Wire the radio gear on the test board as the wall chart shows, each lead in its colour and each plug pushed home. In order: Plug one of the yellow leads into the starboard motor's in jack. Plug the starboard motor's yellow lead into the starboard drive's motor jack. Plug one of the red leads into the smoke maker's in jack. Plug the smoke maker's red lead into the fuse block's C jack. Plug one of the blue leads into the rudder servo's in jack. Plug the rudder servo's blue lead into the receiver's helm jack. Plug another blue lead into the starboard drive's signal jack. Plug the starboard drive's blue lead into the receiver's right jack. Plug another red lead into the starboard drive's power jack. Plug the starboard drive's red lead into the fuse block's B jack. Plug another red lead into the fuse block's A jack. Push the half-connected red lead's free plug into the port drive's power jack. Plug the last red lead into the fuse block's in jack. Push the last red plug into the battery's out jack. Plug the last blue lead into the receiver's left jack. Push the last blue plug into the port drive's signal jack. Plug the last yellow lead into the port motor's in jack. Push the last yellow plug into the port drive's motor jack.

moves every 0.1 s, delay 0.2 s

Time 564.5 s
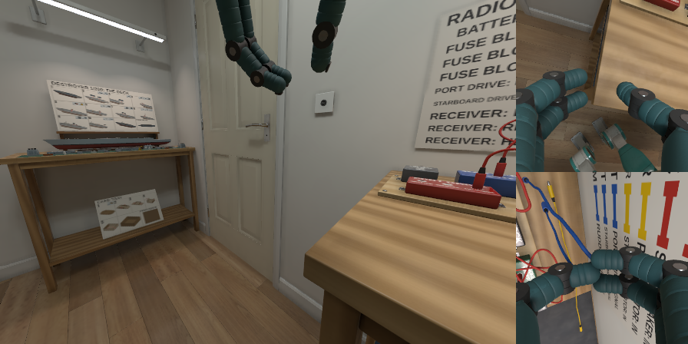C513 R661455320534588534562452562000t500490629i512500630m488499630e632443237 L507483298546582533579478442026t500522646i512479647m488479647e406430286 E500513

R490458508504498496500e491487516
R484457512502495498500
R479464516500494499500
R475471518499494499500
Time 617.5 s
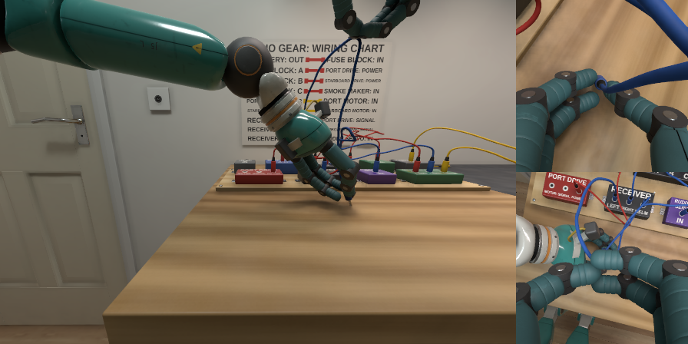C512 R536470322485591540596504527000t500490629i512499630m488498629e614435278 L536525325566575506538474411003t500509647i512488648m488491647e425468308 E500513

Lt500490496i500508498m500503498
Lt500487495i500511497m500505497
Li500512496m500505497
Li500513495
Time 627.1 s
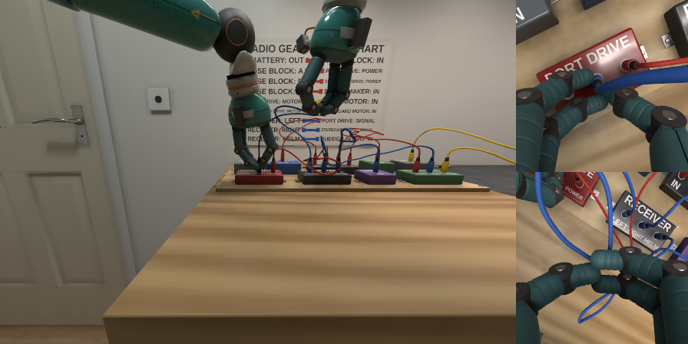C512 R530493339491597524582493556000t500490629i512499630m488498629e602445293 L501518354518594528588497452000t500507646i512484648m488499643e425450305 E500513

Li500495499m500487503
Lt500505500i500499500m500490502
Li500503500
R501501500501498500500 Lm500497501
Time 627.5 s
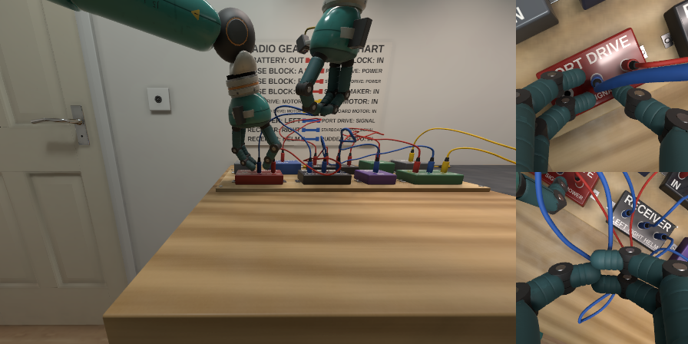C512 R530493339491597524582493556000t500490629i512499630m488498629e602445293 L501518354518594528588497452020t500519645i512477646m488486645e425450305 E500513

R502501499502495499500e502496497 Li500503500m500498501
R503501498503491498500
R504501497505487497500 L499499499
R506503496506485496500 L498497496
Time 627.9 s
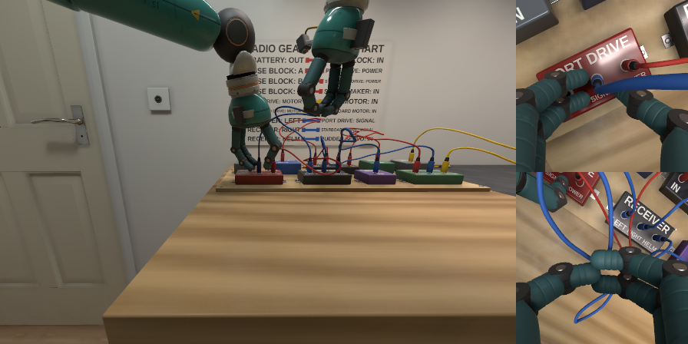C512 R531493339491596526579491561000t500490629i512499630m488498629e602445292 L501518354518594528588497452022t500520645i512480646m488481647e425450305 E500513

R506503496506484496500 L496494493
R506502497506484497500 L494491489
R505502496506484497500 L492488485
R506503496507484496500t500501499i500501500m500502500 L491484484
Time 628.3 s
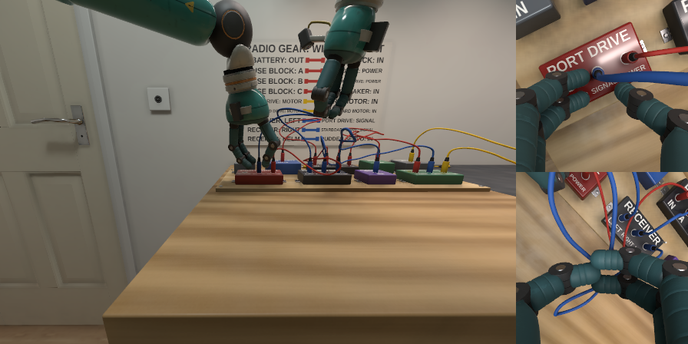C512 R533494337490594532563481576000t500490629i512499630m488498629e606445290 L500516352518594529588497453022t500520645i512481646m488481647e423449304 E500513

R505503496507484496500t500491502i500514503m500513503 L491481484e488485491
R504502497505487497500t500480504i500526503m500524503 L493480486e490484491
R504501498503492498500t500478502i500529502m500527502 L495480490
Rt500483501 L497482494
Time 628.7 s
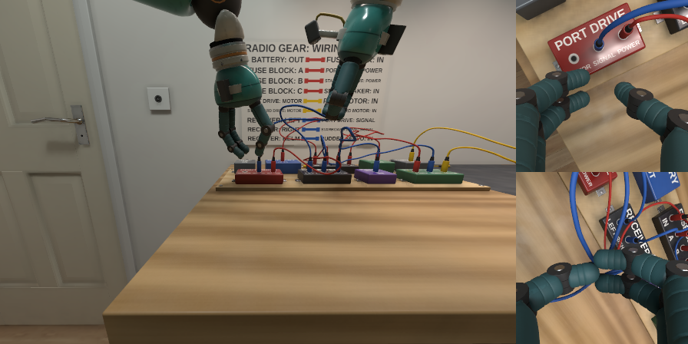C512 R535495336486591539542470586001t500486629i512505631m488504631e611446286 L496509345518594529588497453022t500520645i512481646m488481647e418444301 E500513

R500502500500499500500i500513500m500515500 L498490496
Rm500509500 L499492498
hold
R501498498
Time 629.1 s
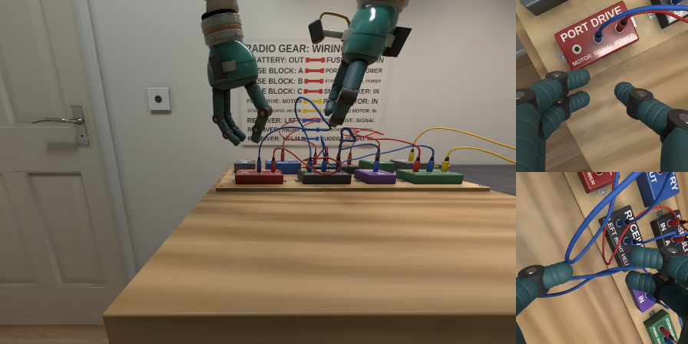C512 R536495336485590540537467587046t500466631i512531632m488529632e613447285 L495502342518594528588497452022t500520645i512481646m488481647e415440299 E500513

R501495496
R500492493
R500490492
R501487492
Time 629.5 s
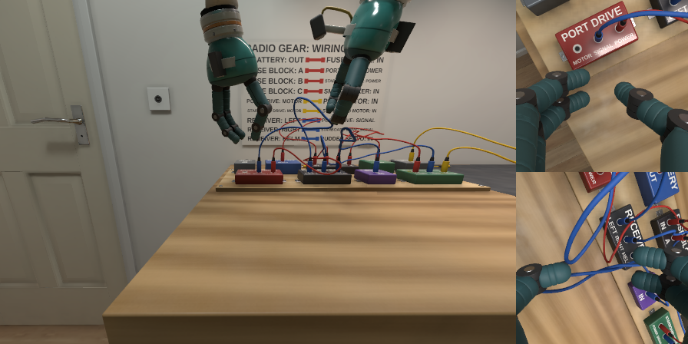C512 R536494334485590540537467587050t500465631i512533632m488533632e613446284 L495502342518594528588497452022t500520645i512481646m488481647e415440298 E500513

R501485492
R500483494t500500499
R500481497e497489497
R500484499
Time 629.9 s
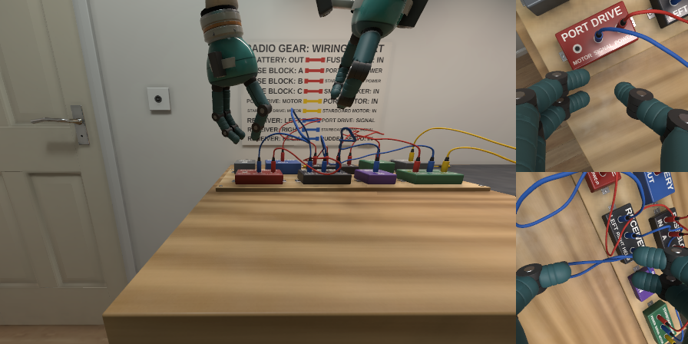C512 R536488331485590540537467587050t500466631i512533632m488533632e614444283 L495502342518594528588497452022t500520645i512481646m488481647e415440298 E500513

R500492500
hold
R500500500
hold
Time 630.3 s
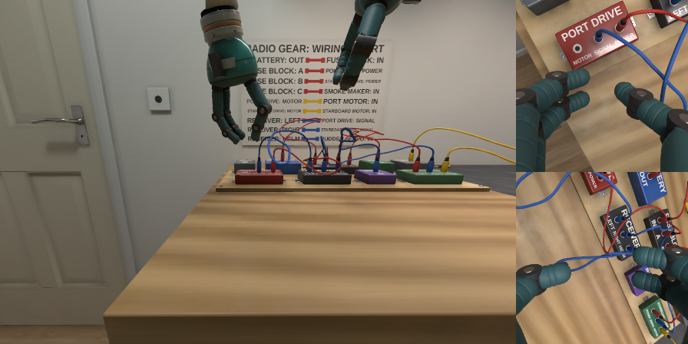C512 R536482330485590540537467587050t500466631i512533632m488533632e614441282 L495502342518594528588497452022t500520645i512481646m488481647e415440298 E500513

hold
hold
hold
hold
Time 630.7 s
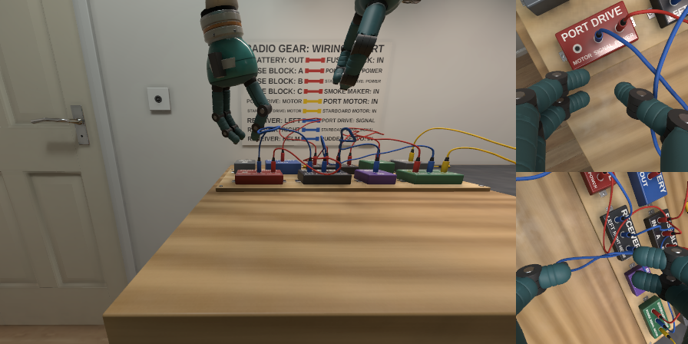C512 R536482330485590540537467587050t500466631i512533632m488533632e614441282 L495502342518594528588497452022t500520645i512481646m488481647e415440298 E500513

hold
hold
hold
hold
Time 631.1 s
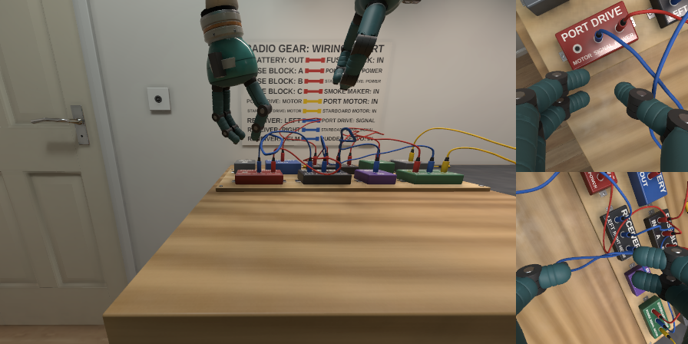C512 R536482330485590540537467587050t500466631i512533632m488533632e614441282 L495502342518594528588497452022t500520645i512481646m488481647e415440298 E500513

hold
hold
hold
R522501495497503499500t500504499i500497498m500497499 L496479495502502496500t500502500i500498500m500498500
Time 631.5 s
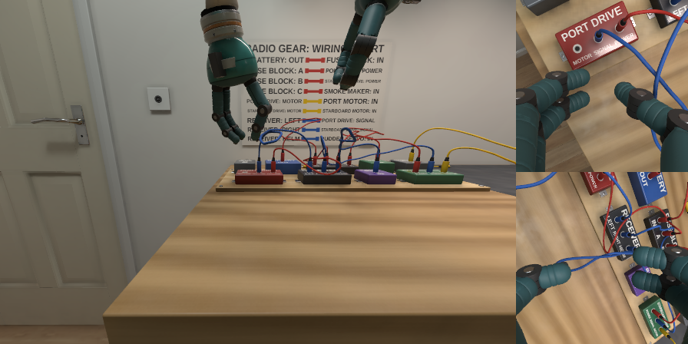C512 R536482330485590540537467587050t500466631i512533632m488533632e614441282 L495502342518594528588497452022t500520645i512481646m488481647e415440298 E500513

R544501490495506499500t500512499i500489498m500489499 L492460489503504491500
R551500487495506499500m500489499 L487460480504505489500
R551501487494506499500t500510499i500488499m500488499 L482472474504505489500
R551501488493507499500t500503500i500498500m500498500 L477485468503504489500
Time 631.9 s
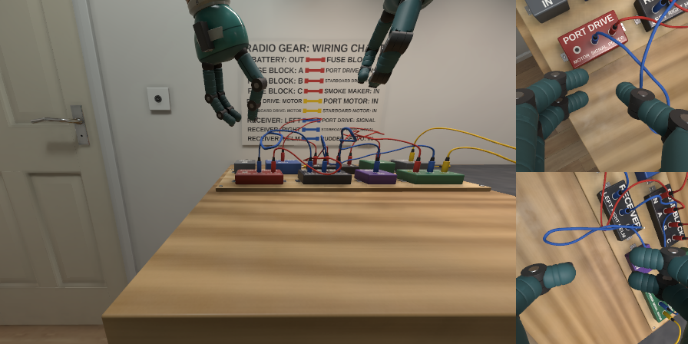C513 R549483327488592537541471586038t500472630i512527631m488527631e619442275 L493491339527591531586491449025t500522645i512480646m488480647e409438295 E500513

R551501489494507499500t500501499i500499499m500499499 L474496465502504489500e455505463
R551501488494506499500t500498500i500497500m500496500 L478500470502504492500
R551501487494506499500t500502500i500495500 L485500478501503495500
R552501488494507499500t500504500m500495500 L493501489500501498500
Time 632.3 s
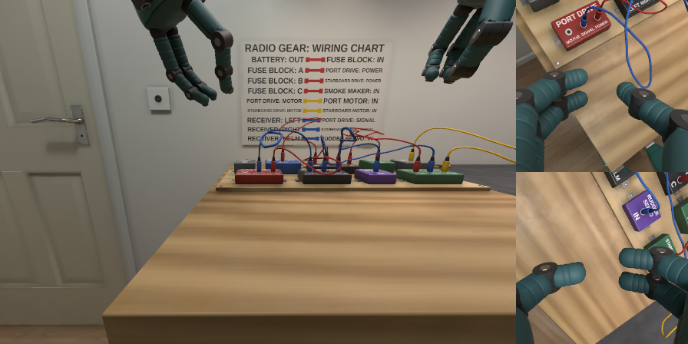C513 R571483321492595529549478584026t500478629i512521630m488521631e630444260 L483485325544584533580481443026t500522645i512479646m488479647e390438281 E500513

R552502489494507499500t500505500i500496500m500496500
R551502489494507499500t500504500i500497500
R551501488494506499500t500503500
R551501488494506499500t500500499
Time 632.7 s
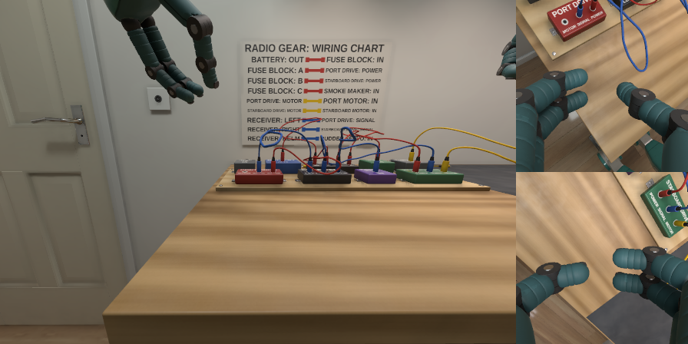C512 R594483316495598521557485580017t500481629i512516630m488516631e635446245 L480485321547582533579479442026t500522645i512479646m488479647e384439274 E500513

R551501488494507499500t500502499i500497499m500497499
R551501488494507499500t500499500i500499500m500499500
R551501489494506498500t500502499i500498499m500498499
R551501489494506498500t500501501i500501501m500501501
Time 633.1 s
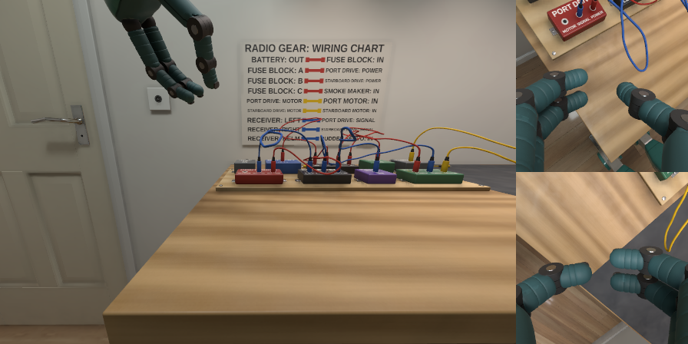C512 R617484310497599513565492575013t500483629i512514630m488514630e637446234 L480485321546582533579479442026t500522645i512479646m488479647e384439275 E500513

R551501488494507499500e501502496
R551501488494507499500e501503498
R547501489495506499500i500501500m500501500e501502502
R529501493 L500500500
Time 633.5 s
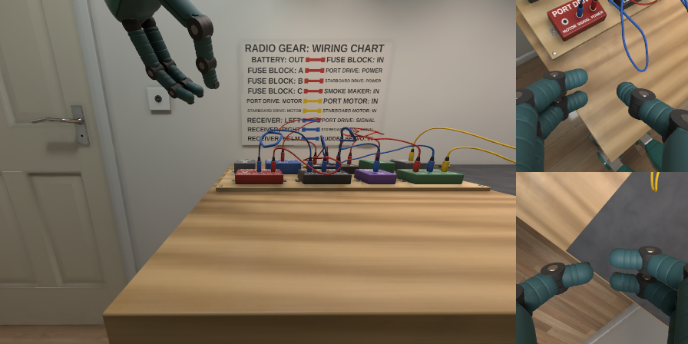C512 R637484305499600505571497570012t500484629i512514631m488514631e637446231 L480485321546582533579479442026t500522645i512479646m488479647e384439275 E500513

R509500498499501499500
hold
hold
hold
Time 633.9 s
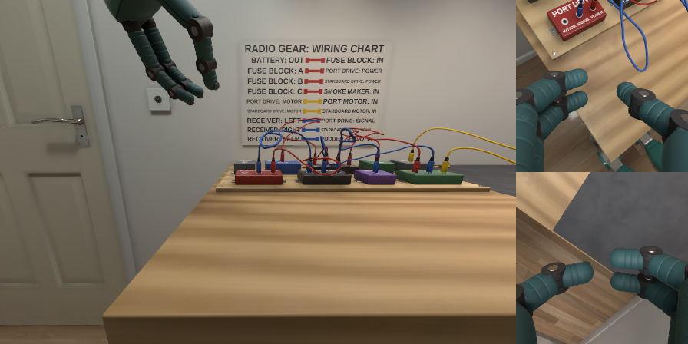C512 R650485301499600500575500566013t500484630i512515631m488515631e637447231 L480485321546582533579479442026t500522645i512479646m488479647e384439275 E500513

hold
R500500501
hold
hold
hold
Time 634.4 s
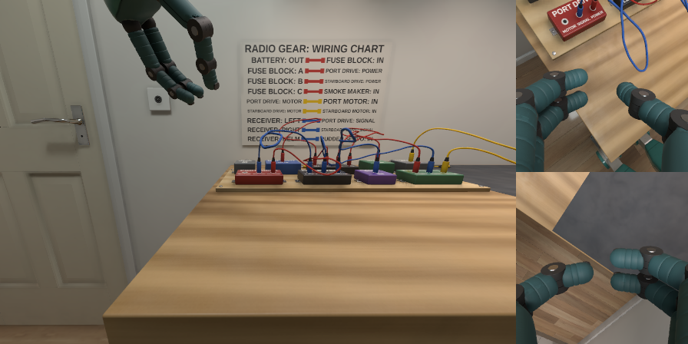C512 R650485302500600500575500566013t500484630i512515631m488515631e638447231 L480485321546582533579479442026t500522645i512479646m488479647e384439275 E500513

B500498503
B499493510
R500501501 B498485520
B498478530
B498472537
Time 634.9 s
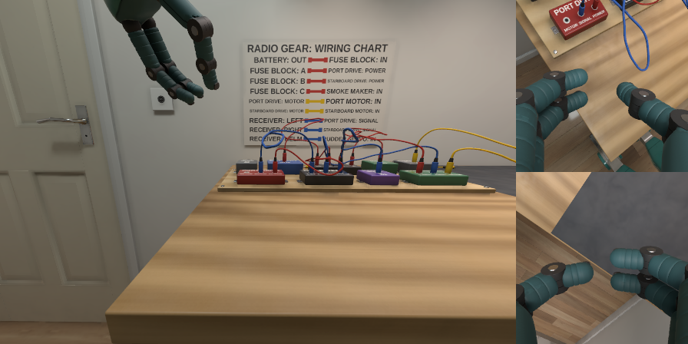C513 R650485303500600500575500567013t500484630i512515631m488515631e638447231 L480485320546582533579479442026t500522645i512479646m488479647e384439274 E500513

B498469542
B498468544
B497470542
B497473538
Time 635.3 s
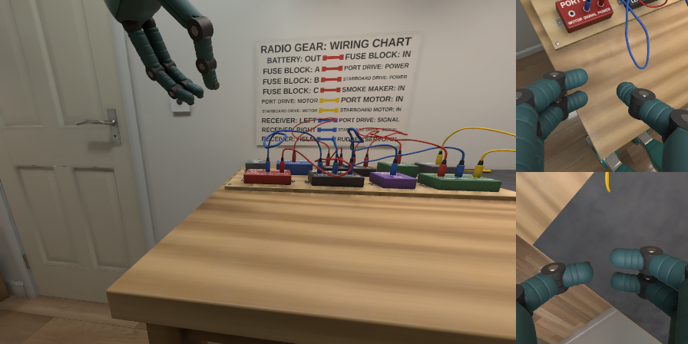C512 R648485297500600500574500567013t500484630i512515631m488515631e636447227 L478485315546582534579479443026t500522645i512479646m488479647e382439267 E500513

B498477531
B499484522
B500492512
R498499500 B499496507
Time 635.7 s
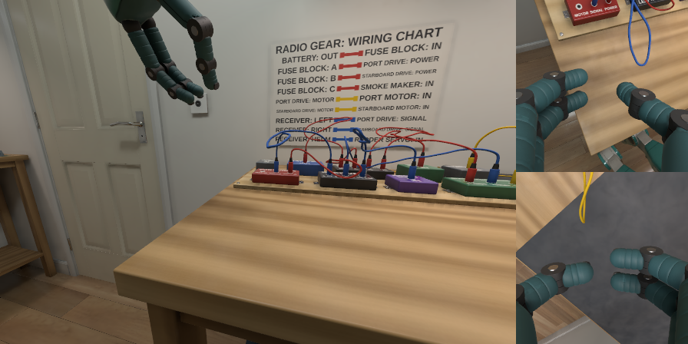C512 R649483298500600500574500567013t500484630i512515631m488515631e637445227 L479483315546582534579479443026t500522645i512479646m488479647e383437269 E500513

B497493510
B494486521
R503501499500500500500 B492478532
B490472540
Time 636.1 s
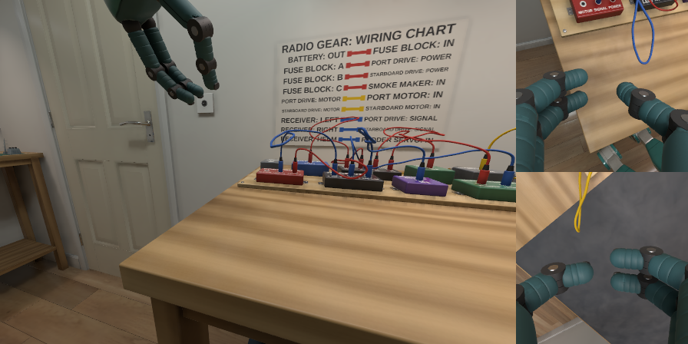C512 R649482298500600500574500567013t500484630i512515631m488515631e637445226 L479483315546582534579479443026t500522645i512479646m488479647e384437269 E500513

B489468544
B489468545
B489470543
B491473539
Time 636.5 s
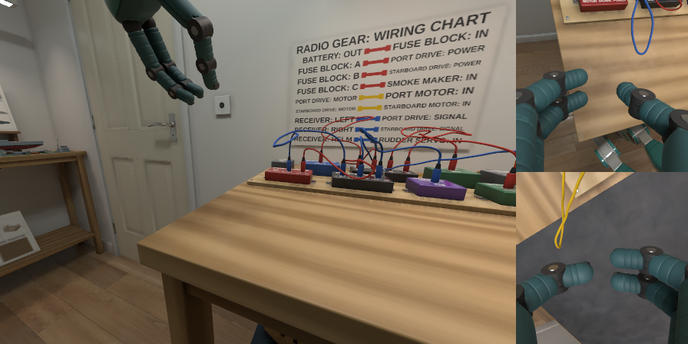C514 R648483301500600500574500567013t500484630i512515631m488515631e636445229 L479483317546582534579479443026t500522645i512479646m488479647e382437272 E500513

B493479531
B495486521
B497493510
B497496508
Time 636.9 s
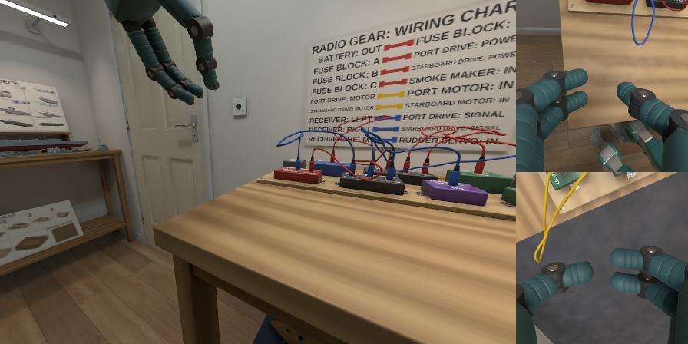C512 R651484295500600500574500567013t500484630i512515631m488515631e638445224 L481483311546582534579479443026t500522645i512479646m488479647e384438265 E500513

B493491516
B487482530
B482474542
B479470549
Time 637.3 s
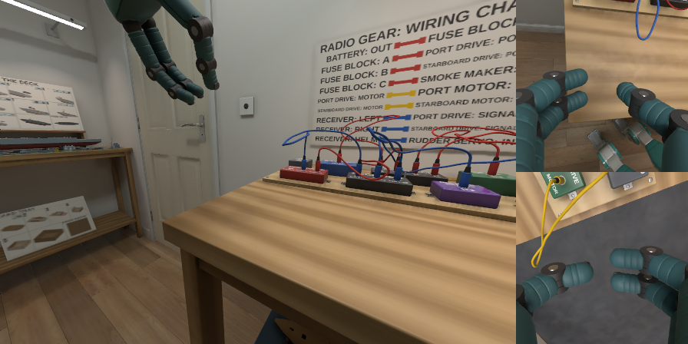C513 R649483296500600500575500567013t500484630i512515631m488515631e638446225 L479484313546582533579479442026t500522645i512479646m488479647e384438266 E500513

B478468552
B480470549
B483475542
B487482531
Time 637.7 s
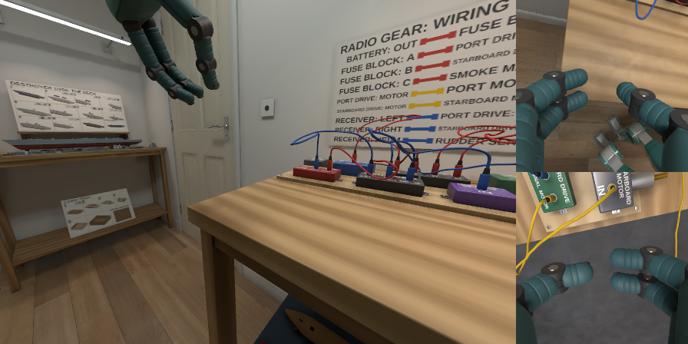C512 R649486296500600500574500568013t500484630i512515631m488515631e637449225 L479486312546582534580479443026t500522645i512479646m488479647e383441267 E500513

B492490518
hold
hold
hold
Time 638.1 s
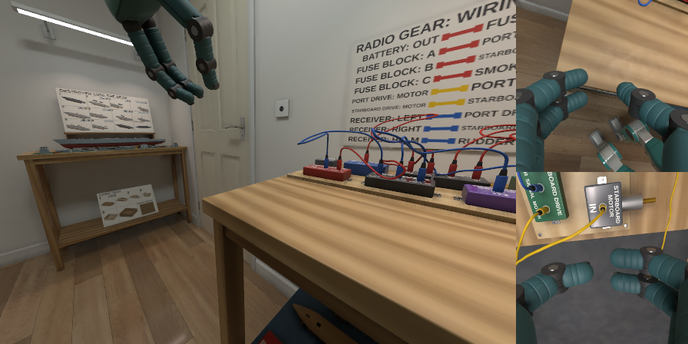C512 R646489297500600500575500566013t500484630i512515631m488515631e634450227 L477488316546582533579479442026t500522645i512479646m488479647e380443270 E500513

hold
hold
hold
hold
